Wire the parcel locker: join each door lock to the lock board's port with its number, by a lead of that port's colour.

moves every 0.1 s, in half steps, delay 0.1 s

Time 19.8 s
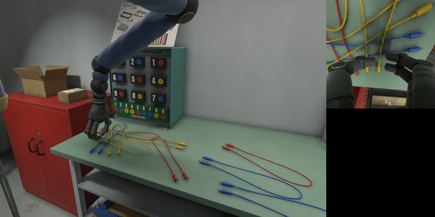C518 R421606465490599504465500406021t500478658i515521660m485521660e512463425

hold
R490498502
R483498506
R471500509
R466504512
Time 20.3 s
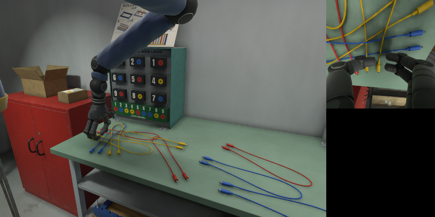C518 R419606466490599504465500406021t500478658i515521660m485521660e510463427

R465512515
R468518513t500505500i500496500m500496500
R481522507t500506500i500495500m500495500
R496526502i500495500m500495500e496520500
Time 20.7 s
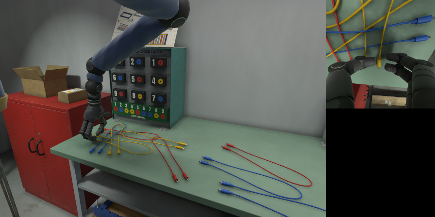C518 R412610469490599503465500406017t500480658i515520660m485520660e504467430

R501520497t500504500i500495500m500495500e499514498
R501512497i500495500m500495500e503510496
Rt500502501i500495500m500495500e503508496
Rt500503501i500495500m500495500
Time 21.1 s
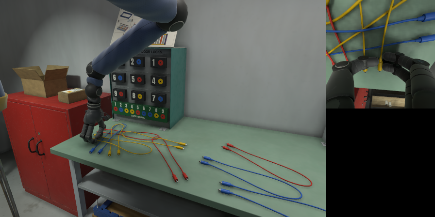C518 R413613469490599504465500406006t500485658i515513660m485514660e504469430

Rt500498500i500495500m500501500
R497500499i500495500m500501500
Ri500494500
Ri500495500
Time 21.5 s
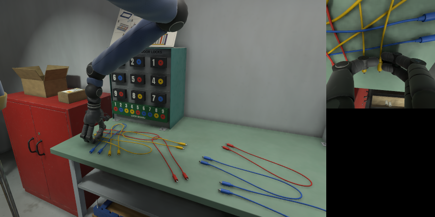C518 R412613469490599504465500406005t500484658i515508660m485514660e504469430

Rt500501500i500500499m500499499
Rt500505498i500499498m500496498
Ri500498498
Rt500505498
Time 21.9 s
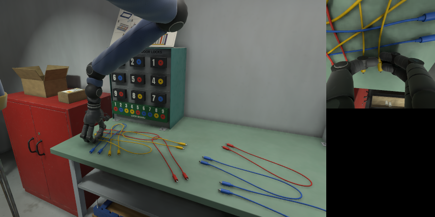C518 R412613469490599504465500406003t500484658i515507660m485513660e504469430

Rt500505498m500496498
Ri500496498m500495498
Rt500506497
Rm500494498
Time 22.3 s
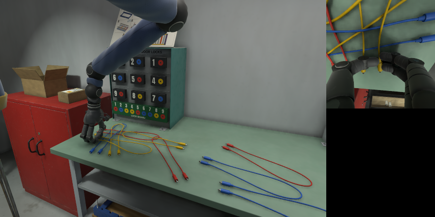C518 R412613469490599504465500406002t500485658i515506660m485513660e504469430

R498492501t500507497i500495498
R498484501500502500500t500507496i500495497m500493497
R500470504500512500500t500508496i500494497
R502458510501526502500t500509495m500492496
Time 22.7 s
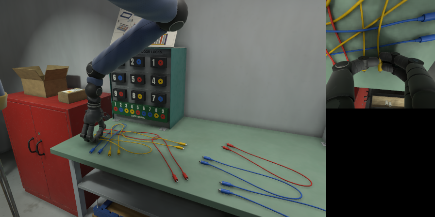C518 R413612469490599504463500407002t500485659i515505660m485513660e505468430

R508446521502544504500i500494497e523480487
R516444528502560504500t500510495i500494497m500491496
R520444542503570505500t500510494i500493496
R522446551503576507500m500490495
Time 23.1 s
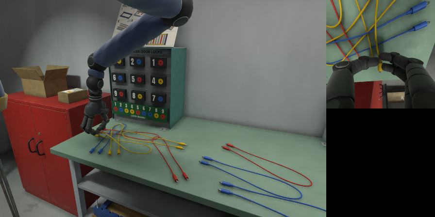C518 R415601474490599509433500426001t500486659i515505660m485513661e511464426

R526456559502578510500t500511494i500492496m500489495e524504480
R528464564502580510500e522510481
R530474568503580512500t500512493i500492495m500488494e516518483
R531484569504580514500e515524484
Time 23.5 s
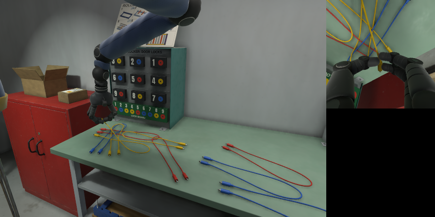C518 R421592487490598516404495474000t500486659i515504660m485513661e515466422

R531496569503576516500t500513492i500491495
R532502571503574516500
R529512566505566515500
R527516560504556514500
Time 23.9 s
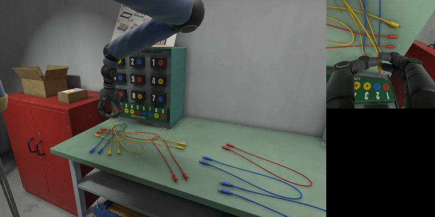C518 R428592503490597523405483528000t500486659i515504660m485513661e517473420

R522518551502540510500e496532495
R516510543503524505500e494516501
R508506527503510501500
R505502515
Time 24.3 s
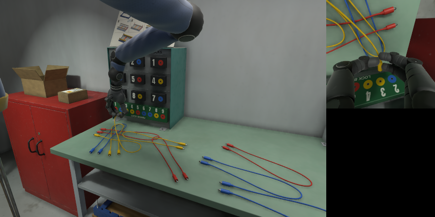C518 R433596513490596527417477551000t500486659i515504660m485513661e515478420

R502498508
hold
hold
hold
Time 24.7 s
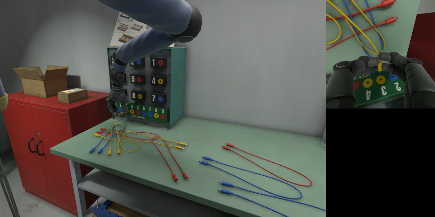C518 R434596515490596528417477551000t500486659i515504660m485513661e515478420

R503498505502498499500
R506496513502496499500
R509496518501494497500
R510496522501492497500
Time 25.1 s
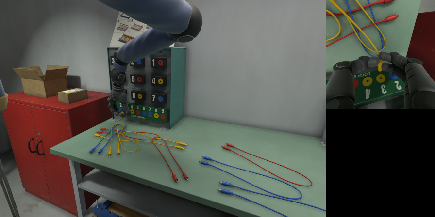C518 R435596517490595528416477548000t500486659i515504660m485513661e515477420

R511496523499494498500
R511496523500496500500
R507496519
R503498512
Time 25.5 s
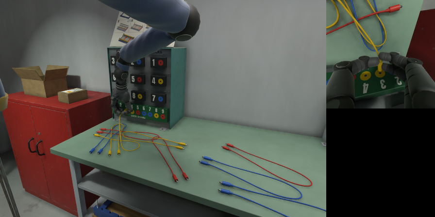C518 R438596522490596528414478546000t500486659i515504660m485513661e514477421

R502494510
R503492512
R506492517e488492512
R508492521
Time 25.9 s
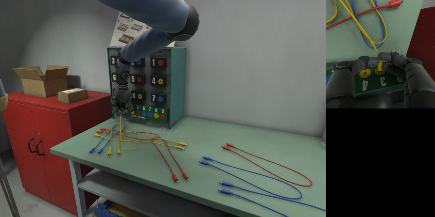C518 R439595524490596527414478545000t500486659i515504660m485513661e513476422

R507492519
R507492519
hold
hold
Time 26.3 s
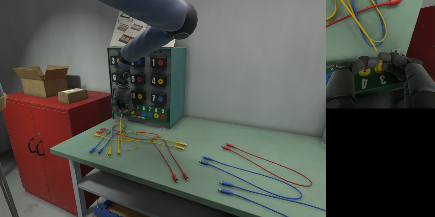C518 R439595525490596527414478545000t500486659i515504660m485513661e512475423

R502496508m500488494
R497496499t500508494i500498496m500492495
R496496497t500499498i500509499m500501498
Rt500492499i500516500m500508498
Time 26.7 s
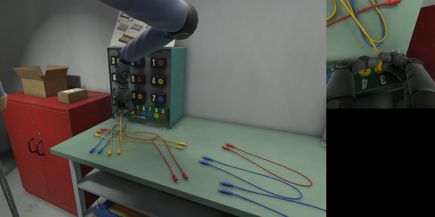C518 R439595525490596528414477546002t500485659i515506659m485513661e513476423

Rt500491500i500517501m500509499
Rt500491501
R495492494t500497501i500505501
R494486487
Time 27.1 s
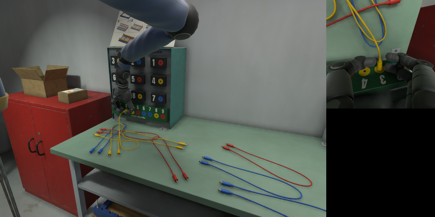C518 R439594525490595528414477546023t500476659i515522660m485521660e513475422

R491480476t500501500
R488476466499498498500
R486478456499488494500
R484480452500474491500
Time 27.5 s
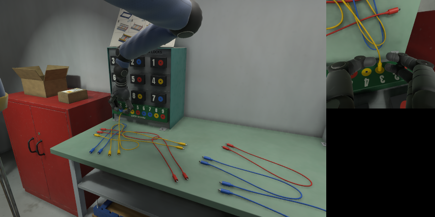C518 R437590518491596528412479542022t500477659i515522660m485522660e516473420

R483484450498454487500e507466501
R482488449498436481500e498458510
R483492450497424479500e492454515
R484496448497416479500e493456512
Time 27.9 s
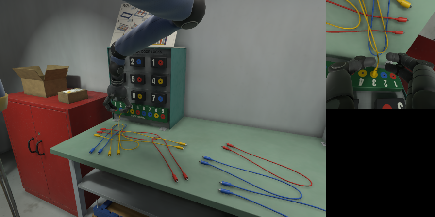C518 R434588507491597523400491502022t500477659i515522660m485522660e517465421

R487496449497414479500e489458514
R489498448495414480500e487458515
R489504445496412482500e488462512
R490504447495410485500m500499500e486460513
